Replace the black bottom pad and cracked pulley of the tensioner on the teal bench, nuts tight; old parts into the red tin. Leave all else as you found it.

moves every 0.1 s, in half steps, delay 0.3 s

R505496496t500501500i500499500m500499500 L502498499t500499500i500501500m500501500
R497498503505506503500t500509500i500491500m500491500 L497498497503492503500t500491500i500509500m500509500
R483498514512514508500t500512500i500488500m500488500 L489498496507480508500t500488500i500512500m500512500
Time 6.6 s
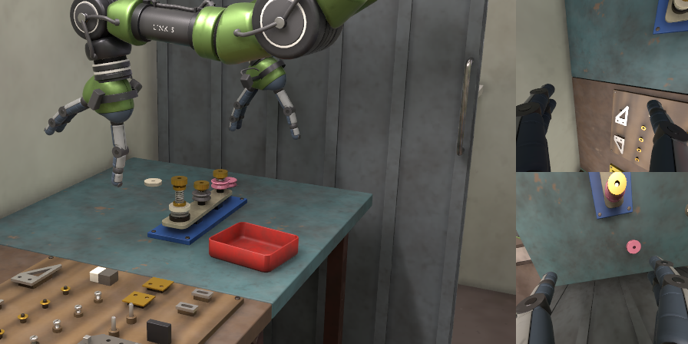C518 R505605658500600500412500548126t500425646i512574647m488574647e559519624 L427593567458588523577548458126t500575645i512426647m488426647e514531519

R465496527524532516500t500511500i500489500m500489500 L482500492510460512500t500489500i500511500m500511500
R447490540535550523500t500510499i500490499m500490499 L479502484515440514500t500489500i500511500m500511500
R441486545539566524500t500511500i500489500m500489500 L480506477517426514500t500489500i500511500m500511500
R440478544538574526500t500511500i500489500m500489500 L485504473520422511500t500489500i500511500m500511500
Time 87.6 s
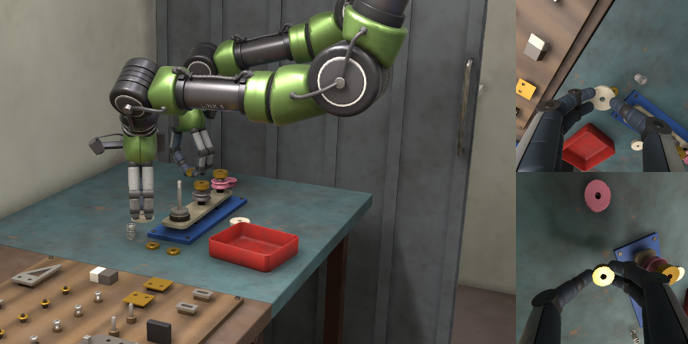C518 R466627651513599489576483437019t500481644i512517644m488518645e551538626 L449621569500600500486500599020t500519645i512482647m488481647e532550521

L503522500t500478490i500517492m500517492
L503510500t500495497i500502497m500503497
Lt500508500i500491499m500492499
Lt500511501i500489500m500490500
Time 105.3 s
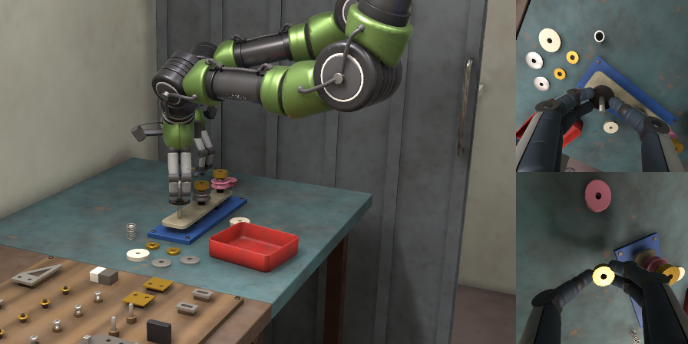C518 R466627651513599489576483437019t500481644i512517645m488518645e551538626 L464617595500600500486500599020t500518645i512481647m488481647e536551528

L561458458500494500500
L591490438500492500500
L608510426500490500500
L615534419500490500500
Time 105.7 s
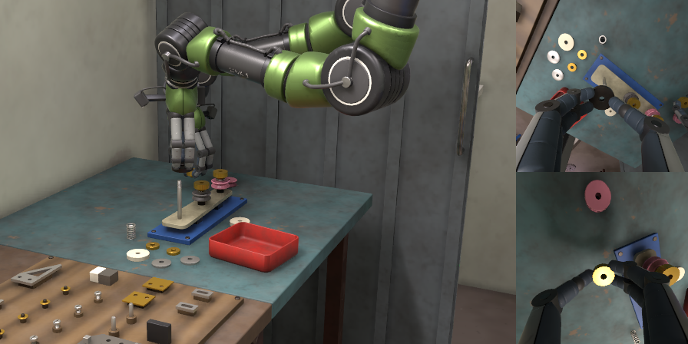C518 R466627651513599489576483437019t500481644i512517645m488518645e551538626 L467603593500600500485500599020t500518645i512481647m488481647e539552526

L612550422499490498500
L602568431499492498500
L585580443499494498500
L561588458500496500500
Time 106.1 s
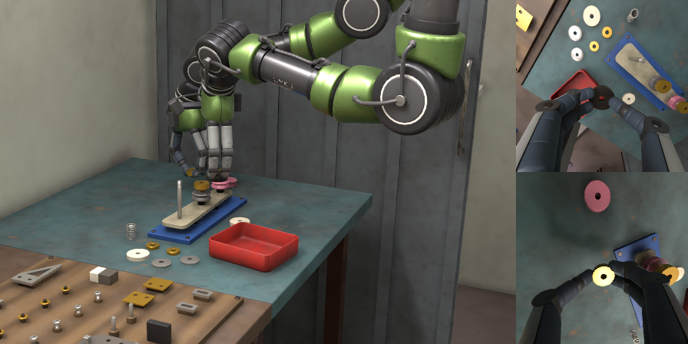C518 R466627651513599489576483437019t500481644i512517645m488518645e551538626 L484605581499600500480500598020t500518645i512481647m488481647e555555514

L541586470
L523560483500498500500
L512530492
L504508499
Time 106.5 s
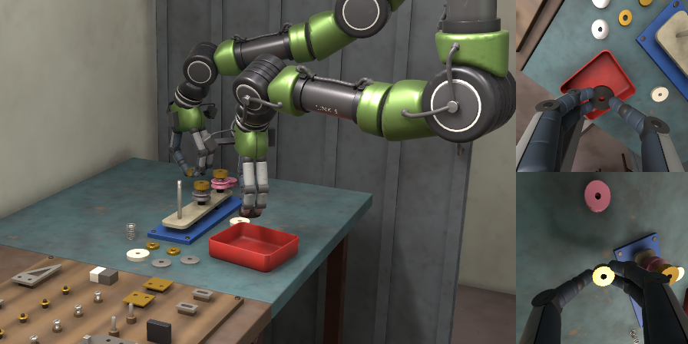C518 R466627651513599489576483437019t500481644i512517645m488518645e550537626 L498619571500600500476500597020t500518645i512481647m488481647e570555503

hold
hold
hold
L500526500
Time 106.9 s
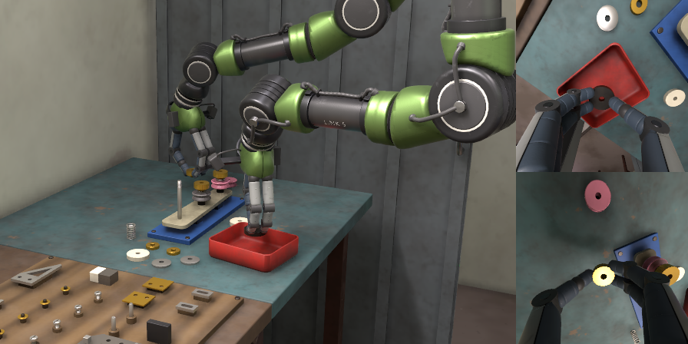C518 R466627651513599489576483437019t500481644i512517645m488518645e550537626 L500624570500600500476500597020t500518645i512481647m488481647e572554501

L500552500
L500560500
L502548499t500469483
L502528499t500477489i500518493m500519492
Lt500493496i500505497m500506497
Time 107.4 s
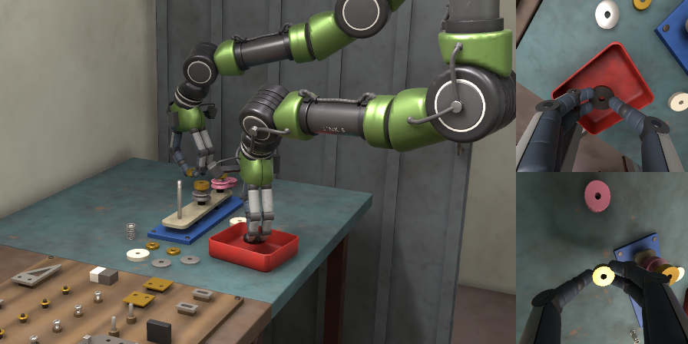C518 R466627651513599489576483437019t500482644i512517645m488518645e550537626 L499630570500600500476500597020t500518645i512481647m488481647e571554502

Lt500505500i500496500m500497500
L503500500t500507501i500495500m500495500
Lt500508501i500494500m500495500
Lt500504500i500497500m500497500
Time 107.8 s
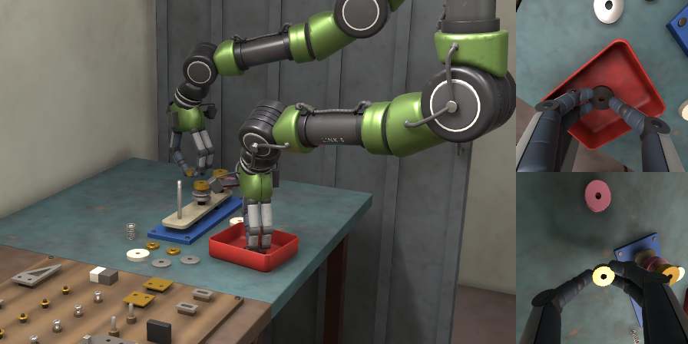C518 R466627651513599489576483437019t500481644i512517645m488518645e550537626 L499635570500600500476500597021t500519645i512481646m488480647e570555503

Lt500501500
hold
hold
L502474499
L501448502
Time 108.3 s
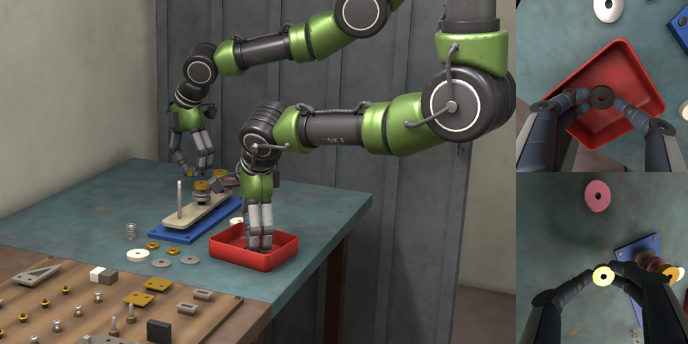C518 R466627651513599489576483437019t500481644i512517645m488518645e550537626 L499635570500600500476500597032t500525645i512476646m488476647e570555503

L499436514
L496440532500502500500t500504500i500496500m500496500
L488454563500506500500
L482466592500508500500
L479480613500510500500
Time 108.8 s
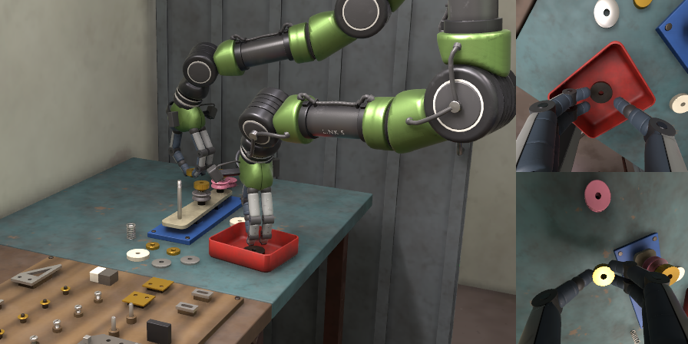C518 R466627651513599489576483437019t500481644i512517645m488518645e550537626 L499628571500600500476500597032t500525646i512476646m488476647e571554502

L476494623500510500500
L476508623500510500500
L478520616500508500500
L484532592503506500500
